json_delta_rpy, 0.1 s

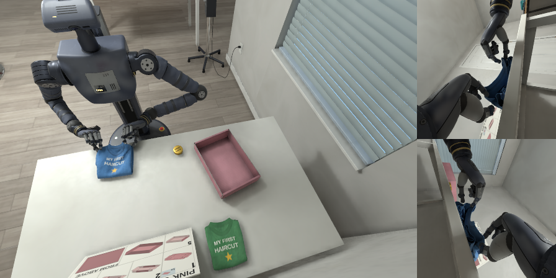R 379 -92 825, 93 24 -27, 3 69 72, 4, tips 16 30 123, 16 56 123, 7 43 73, -10 40 64, -21 39 57. L 385 55 826, 96 -18 -22, -1 77 -64, 12, tips 15 -28 124, 15 -66 125, 7 -44 74, -10 -40 66, -22 -39 60. Base. Camera 955 269 1677, -50 18 -85, 27 96 5

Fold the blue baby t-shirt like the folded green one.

{"right": {"position": {"x": -2.8, "y": -5.0, "z": 1.2}, "grip": 0.04, "index": {"index_x": -0.4, "index_y": 3.6, "index_z": 0.2}}, "left": {"position": {"x": -2.4, "y": 4.6, "z": 1.3}}}
